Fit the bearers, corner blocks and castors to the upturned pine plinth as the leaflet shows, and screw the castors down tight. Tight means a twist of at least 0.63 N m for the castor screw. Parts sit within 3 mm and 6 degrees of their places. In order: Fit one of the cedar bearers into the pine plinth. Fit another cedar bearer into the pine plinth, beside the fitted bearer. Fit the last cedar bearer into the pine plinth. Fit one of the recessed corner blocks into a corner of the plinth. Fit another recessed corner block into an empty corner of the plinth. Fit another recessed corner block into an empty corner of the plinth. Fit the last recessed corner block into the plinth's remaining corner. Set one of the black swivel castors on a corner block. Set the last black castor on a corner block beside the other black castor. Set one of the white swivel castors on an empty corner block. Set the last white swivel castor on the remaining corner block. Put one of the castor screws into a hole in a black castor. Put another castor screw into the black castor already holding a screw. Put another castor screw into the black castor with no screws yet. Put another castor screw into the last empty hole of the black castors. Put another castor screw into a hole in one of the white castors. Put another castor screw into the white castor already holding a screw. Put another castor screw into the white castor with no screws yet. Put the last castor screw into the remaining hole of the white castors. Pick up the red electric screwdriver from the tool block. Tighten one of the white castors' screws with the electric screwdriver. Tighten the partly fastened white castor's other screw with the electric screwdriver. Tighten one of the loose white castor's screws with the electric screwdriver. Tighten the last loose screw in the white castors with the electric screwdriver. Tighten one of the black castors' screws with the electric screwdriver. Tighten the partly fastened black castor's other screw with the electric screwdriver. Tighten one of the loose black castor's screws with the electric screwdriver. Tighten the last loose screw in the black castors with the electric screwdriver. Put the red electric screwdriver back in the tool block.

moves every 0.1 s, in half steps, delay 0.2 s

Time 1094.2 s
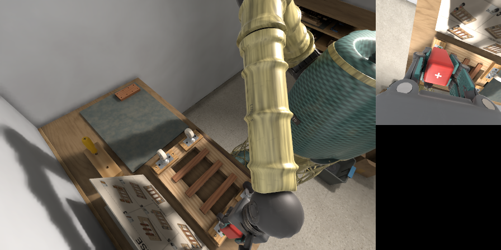C554 R545645265498600498425500566042e547538376

R500470502
R495444507e503484522
R487426514e502480532
R473424525e499476542
R462434537e494480549
R447446548500502500500e487486558
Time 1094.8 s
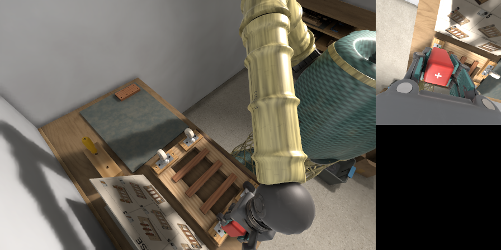C554 R543633266498600497425500566042e547533382

R434462560
R421472569500502500500
R412476575e474502571
R404478575502502500500e472510570
R400478574502504500500e473512563
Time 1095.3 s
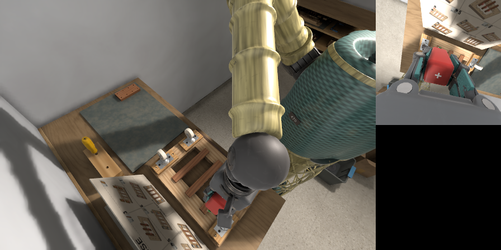C554 R526621282498600497426501567042e542531400

R395478568e476514557
R393476565500502502500e478516551
R390478559e478520541
R388476555500502500500e479522531
R385480547500504500500e480528518
